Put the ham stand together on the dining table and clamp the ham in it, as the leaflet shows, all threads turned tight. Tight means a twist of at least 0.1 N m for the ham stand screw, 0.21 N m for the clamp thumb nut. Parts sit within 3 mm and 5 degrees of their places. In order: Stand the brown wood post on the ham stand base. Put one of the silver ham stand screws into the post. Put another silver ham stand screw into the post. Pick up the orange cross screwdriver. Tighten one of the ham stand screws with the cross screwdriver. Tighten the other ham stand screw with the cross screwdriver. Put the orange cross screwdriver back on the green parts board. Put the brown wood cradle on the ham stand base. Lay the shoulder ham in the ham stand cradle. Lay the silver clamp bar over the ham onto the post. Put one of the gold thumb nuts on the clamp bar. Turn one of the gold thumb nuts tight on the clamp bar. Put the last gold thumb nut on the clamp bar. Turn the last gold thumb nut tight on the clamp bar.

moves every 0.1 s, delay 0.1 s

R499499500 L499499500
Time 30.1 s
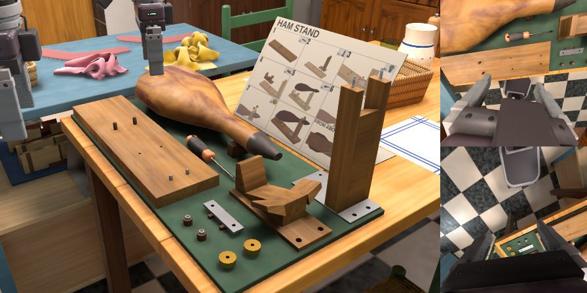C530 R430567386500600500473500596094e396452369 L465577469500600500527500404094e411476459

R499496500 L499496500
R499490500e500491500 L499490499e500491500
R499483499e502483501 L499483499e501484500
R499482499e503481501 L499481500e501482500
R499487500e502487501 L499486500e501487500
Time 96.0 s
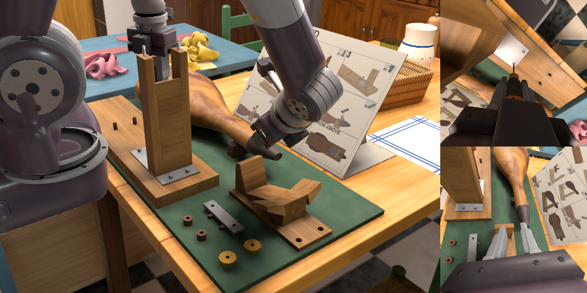C530 R521598433480567572578466553030e495504379 L465591473500600500403500526030e431474459

L500499500500441500500
L499499500500441500500
L499499500500441500500
L499499500500441500500
L499499500500441500500
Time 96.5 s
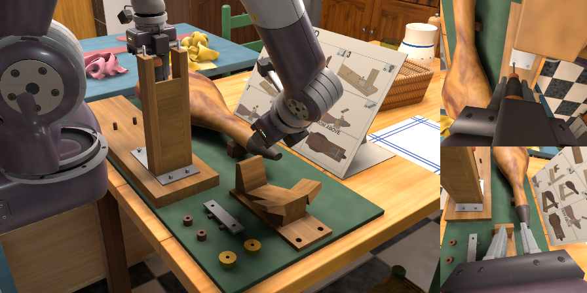C530 R521598433480567572578466553030e495504379 L465591473500600500434500425030e431474459

L499500500500441500500
L499500500500441500500
L499500500500441500500
L499500500500441500500
L499500499500445500500
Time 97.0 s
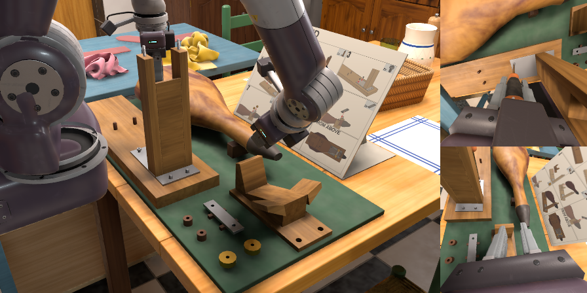C530 R522598433480567572578466553030e495504379 L465591473500600500539500408030e431474459

L499501499500466500500
L499501500500488499500
L498501500
L498501500500504500500
L499502500500525501500
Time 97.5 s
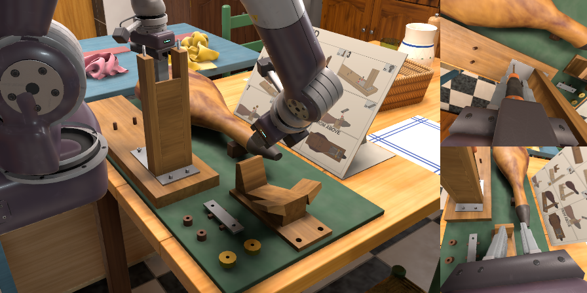C530 R521598433480567572578466553030e495504379 L465592473500600500572500430030e432475459

L499502500500547501500
L499502499500558501500
L498502499500560500500
L498502500500560500500
L498502500500560501500
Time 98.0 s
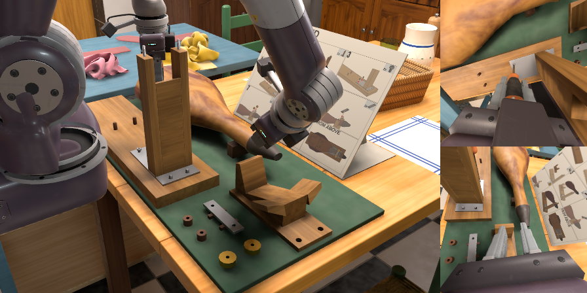C530 R521598433480567572578466553030e495504379 L465593473500600500490500400030e432475459

L499502500501560501500
L498501500501560500500
L498501500501560500500
L498501500501561500500
L499501500501560500500
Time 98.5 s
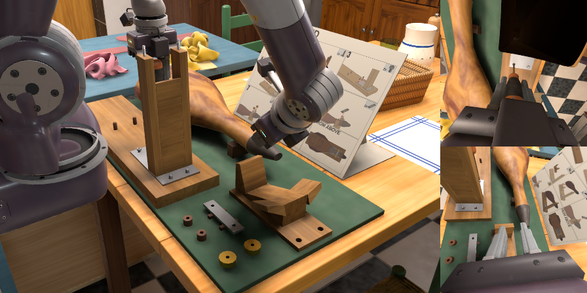C530 R522598433480567572578466553030e495504379 L465593473500600500406500466030e432475459

L499501500501559500500
L499501500500560500500
L498501500500557500500
L498501500500536500500
hold
